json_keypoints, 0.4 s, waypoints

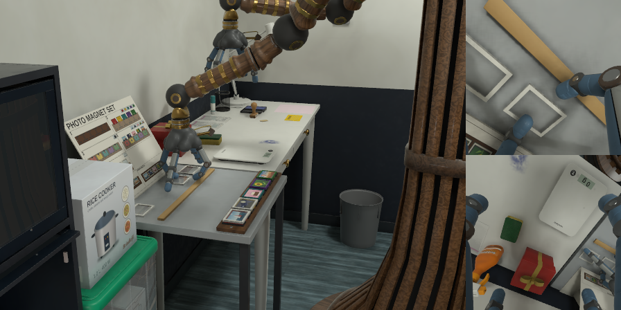R 744 -177 302, 0 0 -100, 0 100 0, 195, tips 0 -110 179, 109 0 179, 0 109 179, -109 0 179. L 686 203 11, -6 -2 -100, -96 -26 6, 52, tips 0 36 166, 146 0 158, 0 -35 165, -146 0 157. Base. Camera -343 1548 631, 50 -81 -30, -85 -53 0
{"right": {"points": [744.4, -177.6, 422.3, 744.2, -285.1, 302.1, 744.3, -69.7, 302.6], "thumb": [0.0, -109.6, 178.9], "index": [109.4, 0.0, 179.0], "middle": [0.0, 109.4, 179.0], "ring": [-109.4, 0.0, 179.0]}, "left": {"points": [693.1, 204.8, 130.7, 651.3, 193.7, 13.1, 720.7, 212.2, 8.7], "thumb": [0.0, 36.2, 165.8], "index": [145.7, 0.1, 157.6], "middle": [0.0, -35.3, 165.1], "ring": [-146.1, 0.0, 157.4]}, "base": [0.0, 0.0, 0.000]}

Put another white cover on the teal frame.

{"right": {"points": [744.8, -177.1, 422.3, 744.7, -284.6, 302.1, 744.8, -69.2, 302.4]}, "left": {"points": [702.8, 208.8, 136.9, 667.4, 198.9, 16.8, 738.9, 218.4, 17.0], "index": [145.4, 0.1, 157.7], "middle": [0.1, -35.9, 165.9], "ring": [-146.1, 0.0, 157.5]}, "base": [0.2, 0.1, 0.000]}
